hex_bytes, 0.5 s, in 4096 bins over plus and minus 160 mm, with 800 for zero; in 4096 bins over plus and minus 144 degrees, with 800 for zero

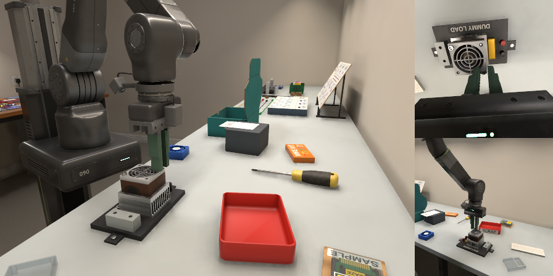R -93 194 482, 0 100 0, 35 0 94, 14. Camera 1089, 0 29 96, 100 1 0

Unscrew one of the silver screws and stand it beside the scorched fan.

7FE8008067FF7FFB63E01
